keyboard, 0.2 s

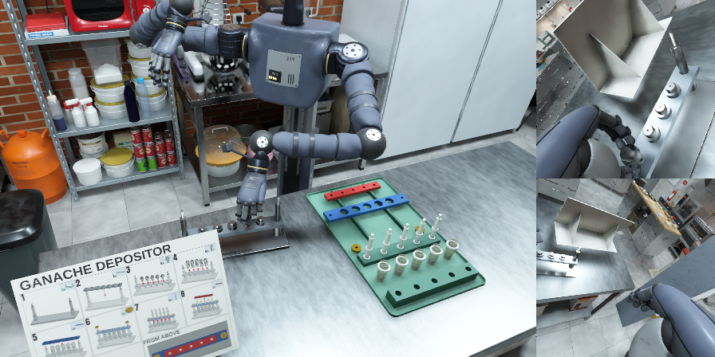R -287 512 1201, 0 100 0, -40 0 -92, 96, tips 15 -12 123, 21 106 124, 4 106 125, -13 107 122, -28 104 102. L -45 801 872, 0 100 1, 27 -1 96, 22, tips 15 -27 124, 24 -63 125, 6 -64 125, -10 -43 56, -22 -42 51. Base. Camera 914, 1 60 80, 100 -2 0

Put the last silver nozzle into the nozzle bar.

L> f16 x15
